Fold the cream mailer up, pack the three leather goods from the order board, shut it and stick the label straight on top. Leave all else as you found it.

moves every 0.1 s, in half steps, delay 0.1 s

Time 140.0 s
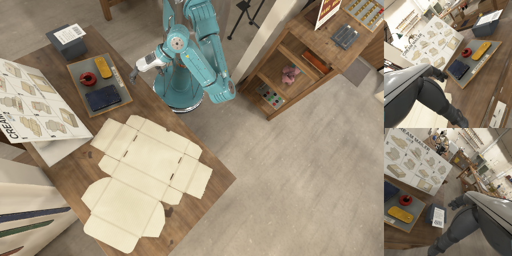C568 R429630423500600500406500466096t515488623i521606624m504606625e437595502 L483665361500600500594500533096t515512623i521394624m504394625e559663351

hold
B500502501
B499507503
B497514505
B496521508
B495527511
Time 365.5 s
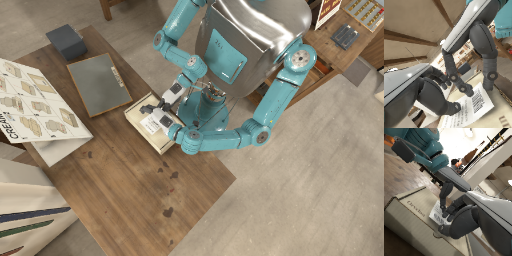C568 R502683333473592472436461434017t515530624i522563625m504563625e498680420 L488680325449579535565562455046t515484624i521423626m505423625e594669309

hold
hold
R499482517490500509500t500494500i499506500m500506500
R496464535482500516500i499507500 L503510501
R484454549481500519500e489514547 L517500516t497512500
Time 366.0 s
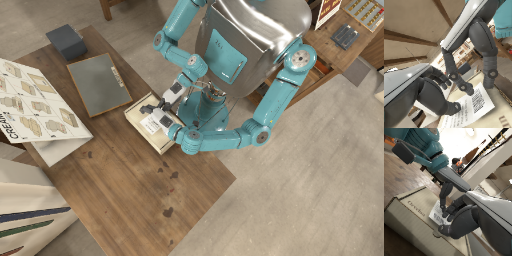C568 R502682334471591472436460434019t515529624i521564625m504564625e497680420 L487680325449579535565562455046t515484624i521423626m505423625e594669309

R470452551483500518500m500502500e501522556 L530494528
R460450554483500518500e498520561 L527502525
R457450557484502517500e482506562 L515514516500500500500t501505500
R455452558484502515500 L519508519t502503500
R459454550486500515500 L528500531t505502500
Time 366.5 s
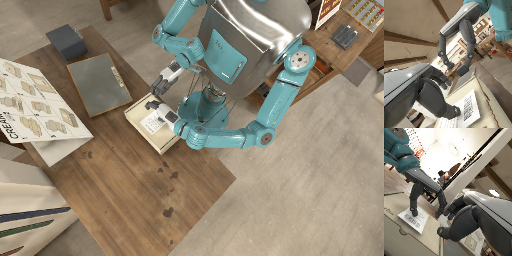C568 R493667349456579456445438444030t515525624i521569625m504569625e493683438 L493680329449579534565561455051t509489624i521423626m505423625e601671308

R475472533490500509500 L525504526t506502500
L512508511t504500500
L509478495t502496500
L516442483t502496501
L534432462t500495500
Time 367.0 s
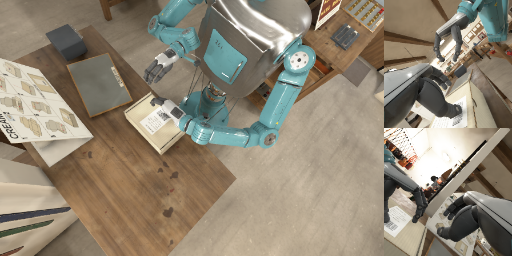C568 R489662354452573451449432448030t515525624i521569625m504569625e490682443 L497679333450579535565561455051t515489624i521423626m505423625e605671308

L553450442
L565464432
L564468430e553474475
R500500500 L564468430
L564466430
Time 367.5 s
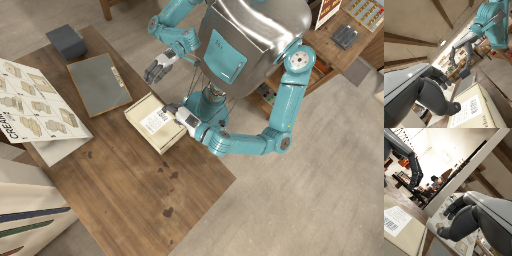C568 R489662354452573452449432448030t515525624i521569625m504569625e490682443 L512665317449579534565561455046t516484624i521423626m505423625e618663300

L565468432
L560468435
L538480459
hold
hold
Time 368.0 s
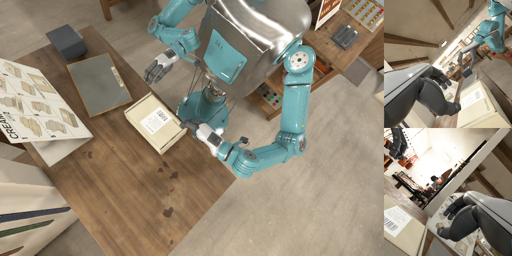C568 R489662354452573451449432448030t515525624i521569625m504569625e490682443 L526657303449579535565562455046t516484624i521423626m505423625e625659297

hold
hold
hold
hold
hold
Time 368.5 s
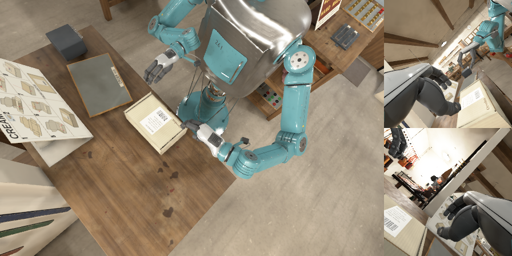C568 R489662354452573452449432448030t515525624i521569625m504569625e490682443 L526657303449579535565561455046t516484624i521423626m505423625e625659297

hold
hold
hold
hold
hold
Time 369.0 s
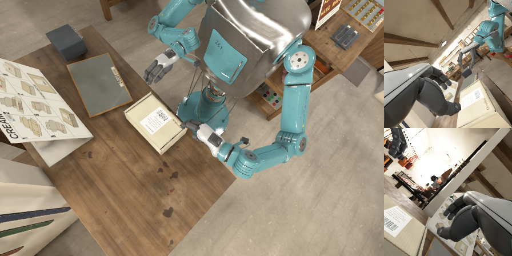C568 R489662354452573452449432448030t515525624i521569625m504569625e490682443 L526657303449579535565561455046t516484624i521423626m505423625e625659297

done
